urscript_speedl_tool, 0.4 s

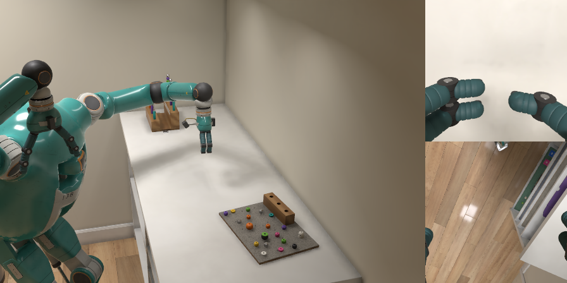R -432 606 1165, -1 100 0, 71 0 70, 126, tips 0 -75 146, 12 74 147, -12 74 147. L -27 848 1692, 3 99 -13, -17 14 98, 21, tips 0 20 129, 12 -18 130, -12 -19 130. Base. Camera 1772, 0 43 90, 100 0 0

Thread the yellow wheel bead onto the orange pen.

speedl(in_tool([0.000, 0.000, 0.000, 0.00, 0.00, 0.00]), a=5) # right
rq_move(0) # right
set_thumb([0.000, 0.000, 0.000]) # right
set_index([0.000, 0.000, 0.000]) # right
set_middle([0.000, 0.000, 0.000]) # right
speedl(in_tool([-0.059, -0.214, 0.090, 0.04, 0.01, -0.10]), a=5) # left
rq_move(211) # left
set_thumb([0.000, 0.000, 0.000]) # left
set_index([0.000, 0.000, 0.000]) # left
set_middle([0.000, 0.000, 0.000]) # left
set_base([0.000, 0.000, 0.000])
